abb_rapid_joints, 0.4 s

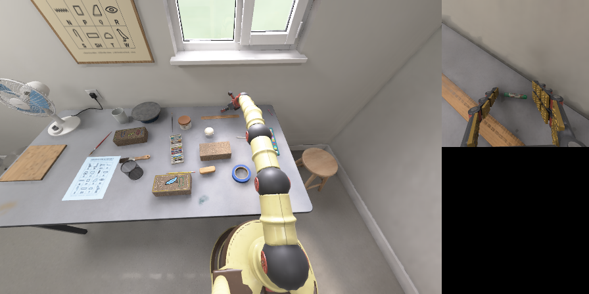R joints 0 72 9 27 35 37 117, 1048 92 25, 60 34 -73, 61 -78 13, 81. Torso joints 69. Base. Head -3 53. Camera 56 188 813, 60 -3 -80, -5 -100 0
MoveAbsJ [0.3,72.2,8.8,27.2,34.8,37.3,117.5], vmax, fine, tool0;
g_MoveTo 81.3;
Set_torso [69.3];
Set_base [0.0,0.0,0.0];
Set_head [-2.9,52.8];

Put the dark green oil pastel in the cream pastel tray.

MoveAbsJ [0.2,72.0,8.8,27.5,34.5,37.3,117.6], vmax, fine, tool0;
g_MoveTo 47.3;
